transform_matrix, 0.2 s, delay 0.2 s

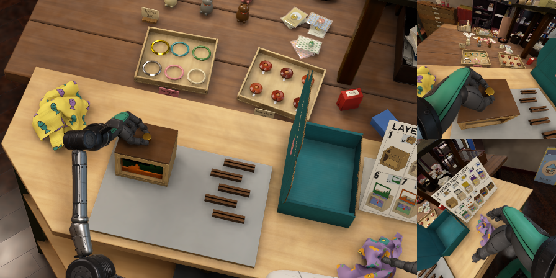R 416 -144 298, 42 63 -65, 62 -73 -31, 96, tips 15 -12 123, 21 106 124, 4 106 125, -13 107 122, -28 104 102. L 498 577 157, 28 -66 -69, -91 -40 1, 7, tips 18 -32 124, 16 -63 125, 6 -45 63, -10 -43 56, -22 -42 51. Base. Camera -384 110 1694, 52 17 -84, 43 -90 9
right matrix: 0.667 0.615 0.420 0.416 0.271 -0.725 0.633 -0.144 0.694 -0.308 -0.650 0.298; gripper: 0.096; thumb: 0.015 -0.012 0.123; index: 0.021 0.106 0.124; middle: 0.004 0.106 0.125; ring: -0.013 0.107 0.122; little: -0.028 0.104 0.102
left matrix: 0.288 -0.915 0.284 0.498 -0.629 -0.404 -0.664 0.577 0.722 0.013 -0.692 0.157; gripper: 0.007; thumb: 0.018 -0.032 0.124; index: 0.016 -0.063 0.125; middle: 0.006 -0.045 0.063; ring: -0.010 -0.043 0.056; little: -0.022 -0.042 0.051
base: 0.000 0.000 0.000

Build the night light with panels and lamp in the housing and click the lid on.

right matrix: 0.668 0.615 0.420 0.418 0.272 -0.726 0.632 -0.142 0.693 -0.307 -0.652 0.299
left matrix: 0.304 -0.914 0.268 0.500 -0.628 -0.404 -0.665 0.576 0.716 0.034 -0.697 0.160; gripper: 0.000; thumb: 0.021 -0.071 0.104; index: 0.023 -0.024 0.103; little: -0.021 -0.041 0.051
